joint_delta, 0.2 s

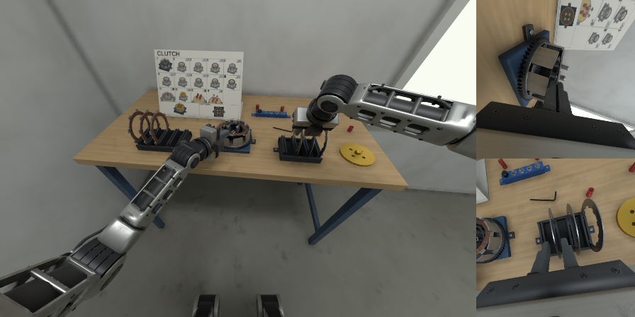R joints 80 47 -84 101 56 -75 63, 556 -219 975, 51 -5 -86, -10 -99 0, 22. L joints 23 15 -31 93 18 -30 97, 600 50 934, 85 -46 -26, 23 -12 97, 2. Torso joints 437. Base. Head 0 47. Camera 119 0 1310, 68 0 -73, 0 -100 0

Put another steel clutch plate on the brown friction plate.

R501501501500501499498478 L502500500499501499500511 B500500500
